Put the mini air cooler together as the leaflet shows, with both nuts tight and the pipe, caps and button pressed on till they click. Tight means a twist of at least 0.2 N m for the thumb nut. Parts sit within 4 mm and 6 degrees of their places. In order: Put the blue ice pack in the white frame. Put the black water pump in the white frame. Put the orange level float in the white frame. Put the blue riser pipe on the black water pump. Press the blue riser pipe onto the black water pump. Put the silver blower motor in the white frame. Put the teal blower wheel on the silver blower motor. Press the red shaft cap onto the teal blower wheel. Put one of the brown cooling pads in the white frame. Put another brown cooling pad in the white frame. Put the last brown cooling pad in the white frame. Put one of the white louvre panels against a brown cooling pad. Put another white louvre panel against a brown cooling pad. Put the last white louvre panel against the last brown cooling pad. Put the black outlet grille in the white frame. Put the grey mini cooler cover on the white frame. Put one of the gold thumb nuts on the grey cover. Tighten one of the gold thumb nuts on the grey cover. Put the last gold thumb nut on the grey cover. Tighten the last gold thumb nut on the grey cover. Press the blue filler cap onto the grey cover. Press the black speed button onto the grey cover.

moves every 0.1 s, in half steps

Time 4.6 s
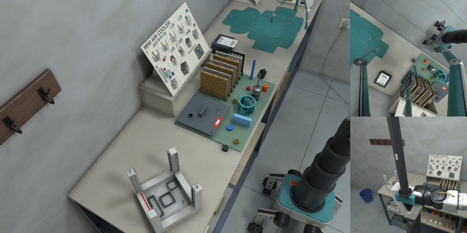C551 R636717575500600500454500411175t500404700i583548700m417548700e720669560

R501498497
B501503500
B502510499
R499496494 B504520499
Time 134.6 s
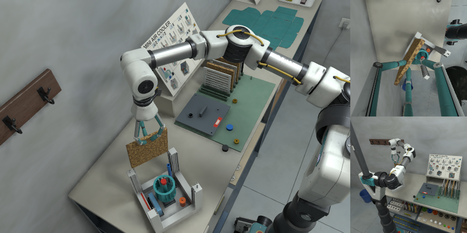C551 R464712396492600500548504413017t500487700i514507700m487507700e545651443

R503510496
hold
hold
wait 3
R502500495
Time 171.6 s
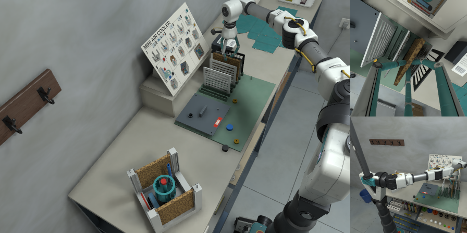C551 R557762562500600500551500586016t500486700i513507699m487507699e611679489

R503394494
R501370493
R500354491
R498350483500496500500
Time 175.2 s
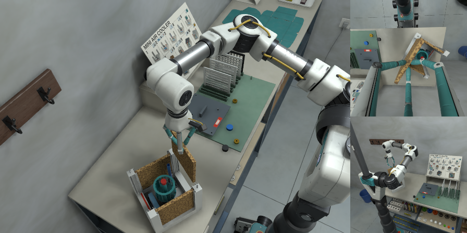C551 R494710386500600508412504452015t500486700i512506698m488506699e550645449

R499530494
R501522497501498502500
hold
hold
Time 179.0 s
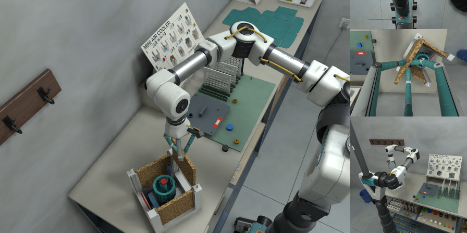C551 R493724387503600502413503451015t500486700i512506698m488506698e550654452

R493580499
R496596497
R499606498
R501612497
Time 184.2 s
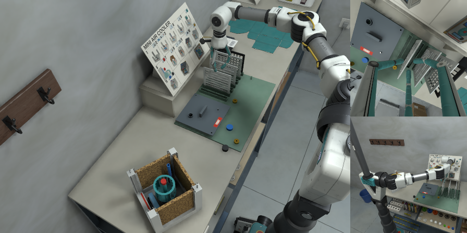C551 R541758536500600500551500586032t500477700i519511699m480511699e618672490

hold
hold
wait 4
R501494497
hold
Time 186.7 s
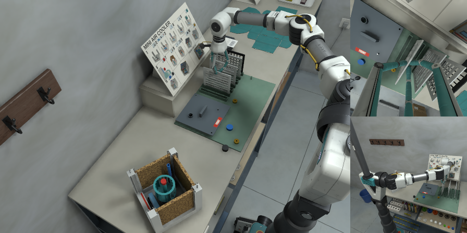C551 R541765537500600500551500586007t500489700i508505700m492505700e617675490

hold
Rt500506499
Rt500507497i499498499m501498499
Rt500508497i498496499m501496499
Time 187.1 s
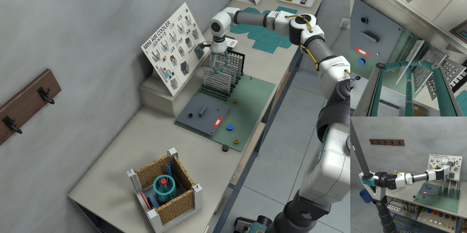C551 R541765537500600500551500586005t500493700i508506700m492506700e617675490

Rt500508497i498494499m502494499
Ri497493498m502493498
Rt500508497i497491498m502492498
Rm502491498
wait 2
R501474497
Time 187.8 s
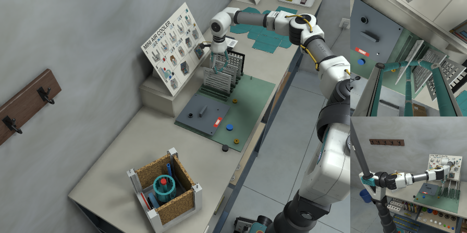C551 R541765537500600500551500586004t500492700i508504700m492504700e617675490

R501448497
R501416497
R502394495
R502376495
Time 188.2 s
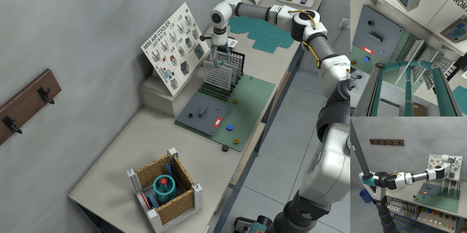C551 R541751537500600500551500586004t500492700i508504700m492504700e618671490

R498364492500502500500
R491362480500508500500
R481370462500514500500
R468394438500524500500e487458493
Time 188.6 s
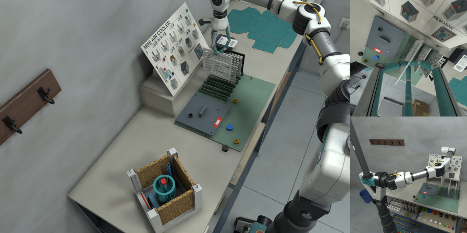C551 R539729533499600500555500583004t500492700i508504700m492504700e618663490

R455416415500534500500
R443444392500546500500
R434462376498552501500
R426472365499556503500
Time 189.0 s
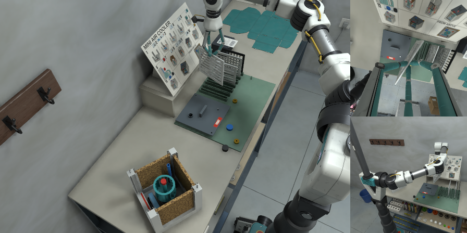C551 R529719516499600500575501566004t500492700i508504700m492504700e615658489

R423476357499560503500
R422476354499562503500e450482489
R421476352497564504500e444478485
R421476352497564504500
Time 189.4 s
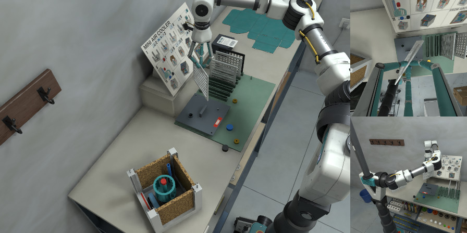C551 R515716491497600501594502534004t500492700i508504700m492504700e607654487

R421478352497564504500
R421478352497562504500
R421478352496562505500
R420476350496562505500e414476461
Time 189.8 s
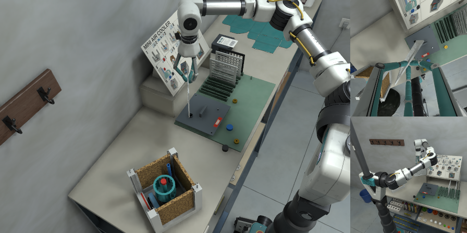C551 R503713470496600501600504503004t500492700i508504700m492504700e593651482

R421476352495564503500e409472452
R421476352496564502500
R421478352495564503500
R421478352496562505500
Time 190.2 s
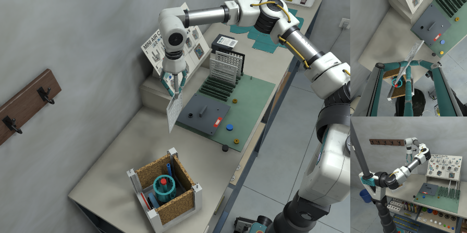C551 R487709441495600501592505461004t500492700i507504700m492504700e576645472

R422478354496562505500
R422476354496562505500
R423478355496562505500
R427478364496558505500
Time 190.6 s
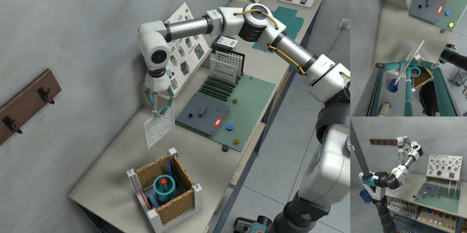C551 R474706420493600500575505434004t500492700i507504700m492504700e559642458

R436482380497552504500
R449490403497542504500
R463502425497532504500
R477520451496520502500e478506469
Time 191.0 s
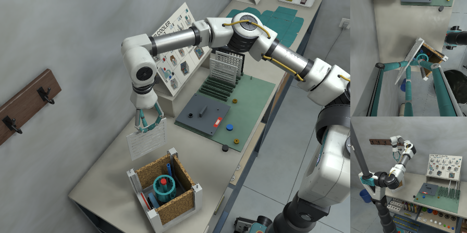C551 R463704401492600501552505415004t500492700i507504700m492504700e548640443

R487530473498512501500
R496528489
hold
hold
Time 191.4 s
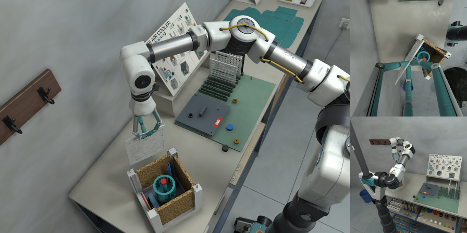C551 R462709399492600501549505413004t500492700i507504700m492504700e547641441

hold
hold
hold
hold
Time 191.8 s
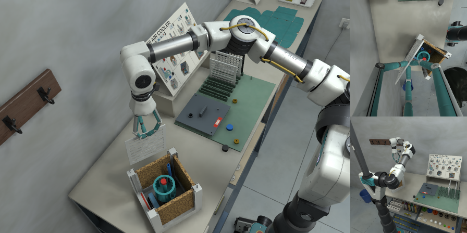C551 R462709399492600501549505413004t500492700i507504700m492504700e547641441

hold
R503500496
hold
hold
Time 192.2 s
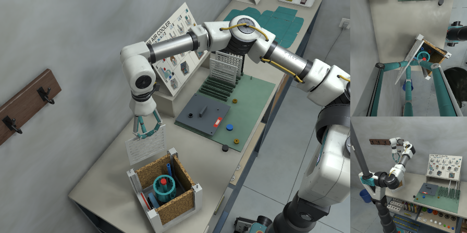C551 R462709399492600501549505413004t500492700i507504700m492504700e547642441

hold
R501502497
R501506497
R501510497499498498500
R501512497
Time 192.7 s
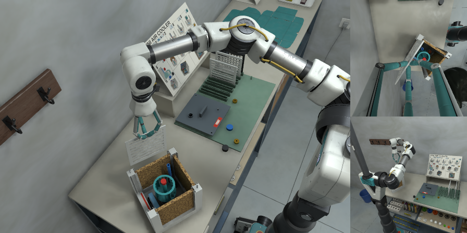C551 R462710399492600501550505413004t500492700i507504700m492504700e547642441

R500512496499498498500
R500512496499498498500
R500508496
R501506497
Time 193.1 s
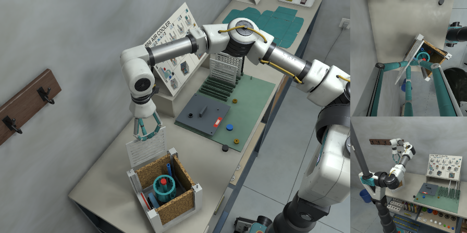C551 R462713399493600500551503414004t500492700i507504700m492504700e546644441

R501504497
hold
hold
hold
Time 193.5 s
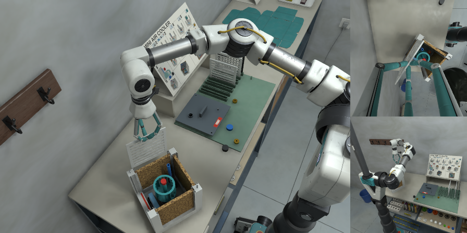C551 R462713399493600500551503414004t500492700i507504700m492504700e546644442

hold
R501502497
R500506496
R500510496
R502512495
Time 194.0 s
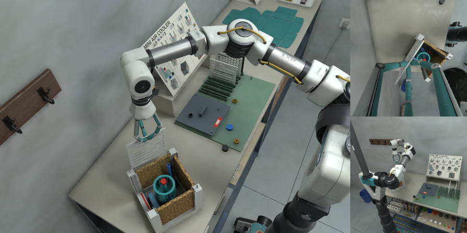C551 R462715399493600500551503414004t500492700i507504700m492504700e546645442

R505510497
R509506500
R514502504
R515498506
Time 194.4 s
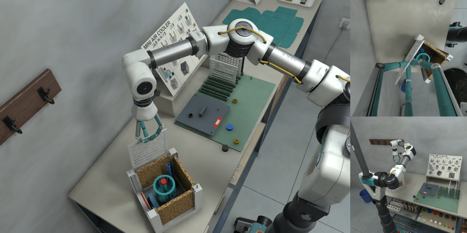C551 R463716399493600500551503414004t500492700i507504700m492504700e546645443

R514498504
hold
hold
hold
R497502495503500496500
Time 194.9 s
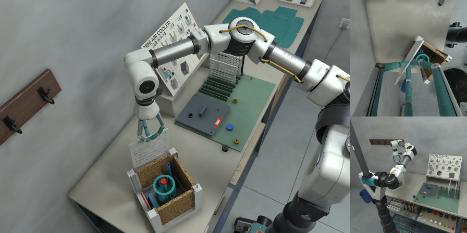C551 R465716400493600500551503414004t500492700i508504700m492504700e547645445

R492506490503498494500
R486510487504500491500
R485512485505500493500
R488508491504500495500
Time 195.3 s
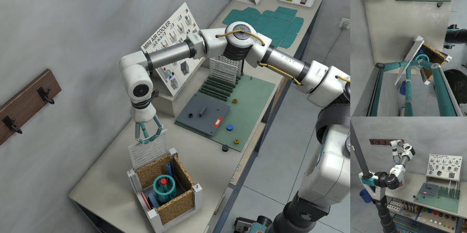C551 R463718399497600501551502414004t500492700i508504700m492504700e544647440

hold
R500498496502500499500
R503498496
hold
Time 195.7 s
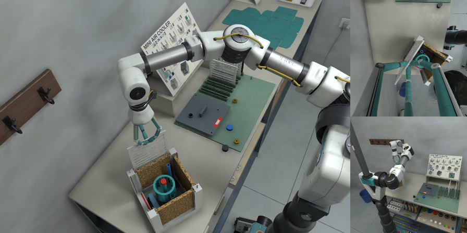C551 R462719399499600503551503414004t500492700i508504700m492504700e543647438

hold
R498518496
R497538495501500497500
R496564493
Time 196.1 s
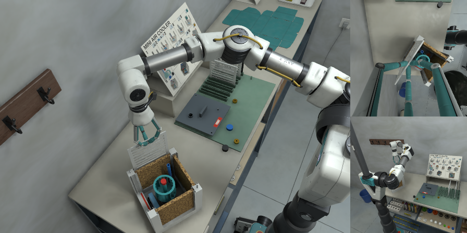C551 R462720399499600503551503414004t500492700i508504700m492504700e542648438

R496576493
R497590495502500499500
R501602497
R501606497
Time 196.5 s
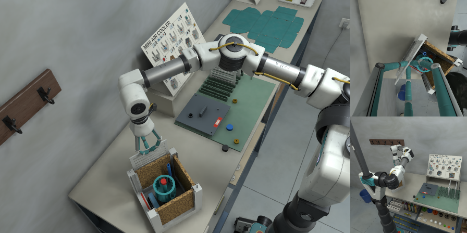C551 R461736398500600504551503414004t500492700i507504700m492504700e540656437

R501602497
R501582497
R503560496
R503532496
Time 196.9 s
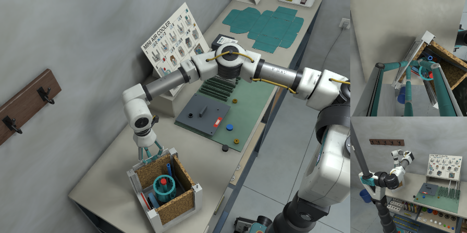C551 R461752398500600503551503414004t500492700i507504700m492504700e539664437

R503514496
hold
Rt500504499i500501500
Rt500506499
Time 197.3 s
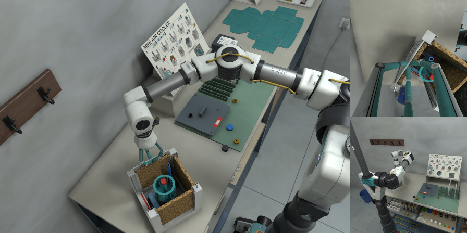C551 R461754398500600503551503414004t500491700i508504700m492503699e539665437

Rt500505499m502495499
Rt500502499i500499500m500498500
R501498497t500500499i500499500m499500500
Rt500499499i501500500m498501500
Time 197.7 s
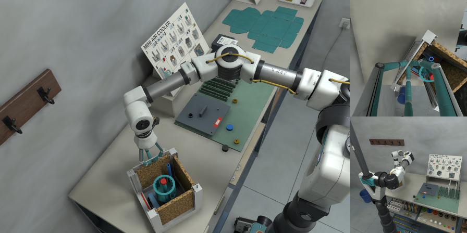C551 R461754398500600503551503414005t500490701i508505700m492504700e539665437

Rt500499500i502500500
Rt500498500i503501500m497501500
Rt500494500i506503500m494503500
Rt500496499m494504500
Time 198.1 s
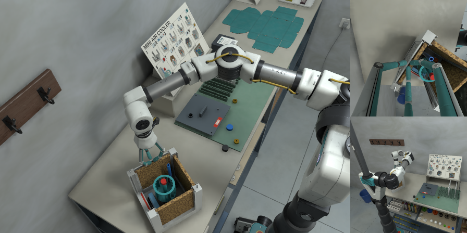C551 R461754398500600503551503414012t500486700i511506699m489505699e539665437

Rm495504500
R501494497t500499500i502501500m495504501
R505478502t500493500i506504500m491506500
R509462509500502500500t500493500i506504500
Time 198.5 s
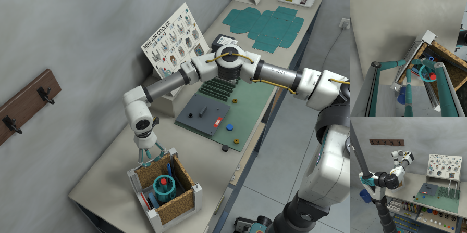C551 R461753398500600504551503414026t500482700i516509699m481511700e539665437

R519460526500506500500t500495500m498501500
R530472545500510500500
R542486573500514500500m502498500
R555496595500518500500
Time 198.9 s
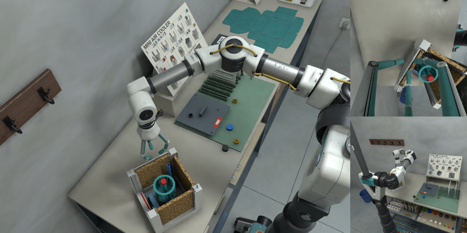C551 R465748404500600503548503412034t500477700i520512700m479512699e543661445

R569500617500524500500
R578502628499526498500
R583500637497528499500e594494599
R584502639498528501500e599492592
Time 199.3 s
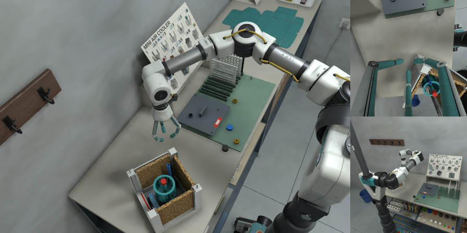C551 R478748427500600503534503406034t500477700i520512700m479511699e558659462

R584502639500528500500
R583502637500528500500
R583502637499530498500
R581500638500530500500
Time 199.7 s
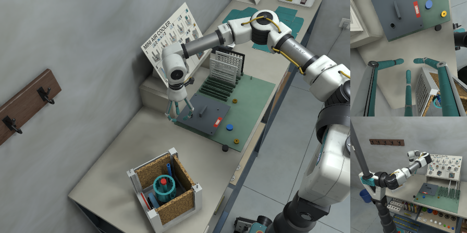C551 R492749452500600502517502401034t500477700i520512700m479511699e576659476

R584500639500530500500
R584500639500528500500
R584502639500528500500e594508537
R584502639500528500500
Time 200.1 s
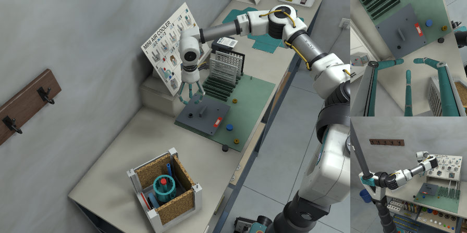C551 R506750476500600501500501400034t500477700i520512700m479511699e594660485

R581502638500528500500
R583500637500528500500
R584500639501528497500
R584500639502528499500
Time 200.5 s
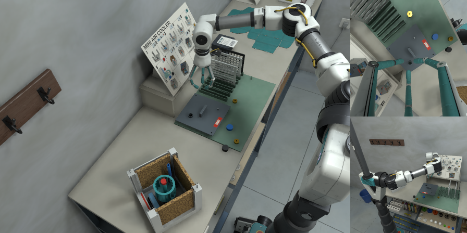C551 R519750497500600501485501401034t500477700i520512700m479511699e608662488

R582502640500528500500
R582502640500530500500e540512506
R584502639500530500500
R582500635502528499500
